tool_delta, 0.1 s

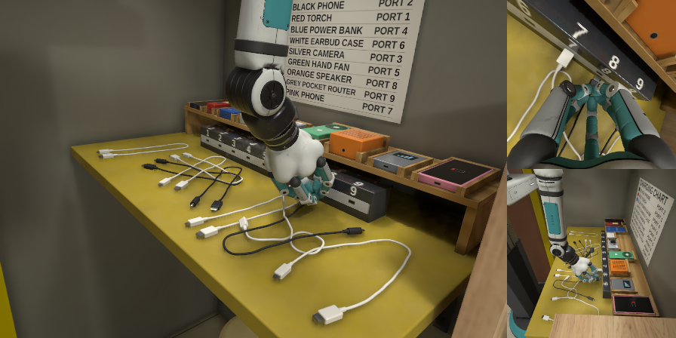R 128 261 618, 48 78 40, 44 18 -88, 8, tips 0 -12 146, 10 -3 145, 7 10 146, -6 10 146, -12 -4 146. Base. Camera 300, 2 34 94, 100 -5 0

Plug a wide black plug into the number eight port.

R505497502497499500492t500503498i498501498m498496497r502497498l503502498 B500500500
